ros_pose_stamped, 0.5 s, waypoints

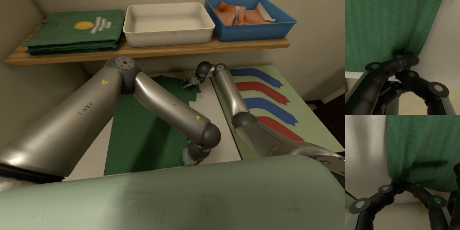R 731 -232 795, 46 -1 -89, 1 100 -1, 0, tips 0 -11 145, 23 81 144, 0 5 147, -23 84 143. L 228 -110 780, 1 0 -100, 0 -100 0, 0, tips 0 -2 140, 23 13 138, 0 -13 150, -23 12 139. Base. Head -6 59. Camera 123 -10 1413, 51 -6 -86, -11 -99 0
right_pose: {position: {x: 0.7314, y: -0.2319, z: 0.7954}, orientation: {x: 0.002, y: 0.972, z: -0.004, w: 0.235}}
right_gripper: {position: 0.0000}
right_thumb: {thumb_x: 0.0000, thumb_y: -0.0114, thumb_z: 0.1449}
right_index: {index_x: 0.0230, index_y: 0.0812, index_z: 0.1437}
right_middle: {middle_x: 0.0000, middle_y: 0.0054, middle_z: 0.1468}
right_ring: {ring_x: -0.0230, ring_y: 0.0840, ring_z: 0.1431}
left_pose: {position: {x: 0.2279, y: -0.1103, z: 0.7799}, orientation: {x: -1.000, y: 0.001, z: -0.003, w: 0.002}}
left_gripper: {position: 0.0000}
left_thumb: {thumb_x: 0.0000, thumb_y: -0.0024, thumb_z: 0.1395}
left_index: {index_x: 0.0230, index_y: 0.0135, index_z: 0.1385}
left_middle: {middle_x: 0.0000, middle_y: -0.0129, middle_z: 0.1495}
left_ring: {ring_x: -0.0230, ring_y: 0.0118, ring_z: 0.1389}
base: {forward: 0.0000, left: 0.0000, turn_left: 0.000}
head: {pan: -0.110, tilt: 1.026}

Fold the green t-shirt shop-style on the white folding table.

right_pose: {position: {x: 0.7318, y: -0.2012, z: 0.8216}, orientation: {x: 0.002, y: 0.962, z: -0.003, w: 0.272}}
right_thumb: {thumb_x: 0.0000, thumb_y: 0.0218, thumb_z: 0.1233}
right_index: {index_x: 0.0230, index_y: 0.0775, index_z: 0.1450}
right_middle: {middle_x: 0.0000, middle_y: -0.0400, middle_z: 0.1081}
right_ring: {ring_x: -0.0230, ring_y: 0.0883, ring_z: 0.1400}
left_pose: {position: {x: 0.2285, y: -0.1047, z: 0.7921}, orientation: {x: -1.000, y: 0.000, z: -0.003, w: 0.002}}
left_thumb: {thumb_x: 0.0000, thumb_y: -0.0224, thumb_z: 0.1272}
left_index: {index_x: 0.0230, index_y: 0.0159, index_z: 0.1383}
left_middle: {middle_x: 0.0000, middle_y: 0.0176, middle_z: 0.1356}
left_ring: {ring_x: -0.0230, ring_y: 0.0151, ring_z: 0.1383}
base: {forward: -0.0001, left: 0.0000, turn_left: 0.000}
